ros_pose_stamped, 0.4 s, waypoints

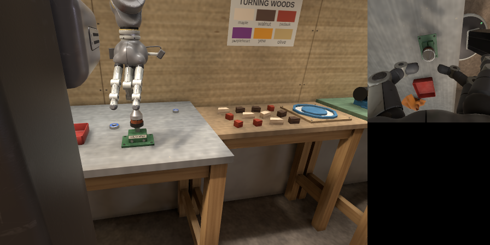R 449 -172 983, 0 0 -100, -96 27 0, 41, tips 0 -35 158, 30 122 159, 0 30 159, -30 122 159. Camera -229 -138 1169, 88 -27 -38, -28 -96 2
pose: {position: {x: 0.4492, y: -0.1720, z: 0.9827}, orientation: {x: 0.603, y: -0.798, z: -0.002, w: 0.001}}
gripper: {position: 0.0415}
thumb: {thumb_x: 0.0000, thumb_y: -0.0346, thumb_z: 0.1578}
index: {index_x: 0.0303, index_y: 0.1216, index_z: 0.1591}
middle: {middle_x: 0.0000, middle_y: 0.0302, middle_z: 0.1593}
ring: {ring_x: -0.0303, ring_y: 0.1216, ring_z: 0.1591}

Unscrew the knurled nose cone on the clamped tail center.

pose: {position: {x: 0.4480, y: -0.1744, z: 0.9242}, orientation: {x: 0.538, y: -0.843, z: -0.001, w: -0.001}}
gripper: {position: 0.0459}
thumb: {thumb_x: 0.0000, thumb_y: -0.0354, thumb_z: 0.1574}
index: {index_x: 0.0303, index_y: 0.1239, index_z: 0.1571}
middle: {middle_x: 0.0000, middle_y: 0.0330, middle_z: 0.1598}
ring: {ring_x: -0.0303, ring_y: 0.1239, ring_z: 0.1571}
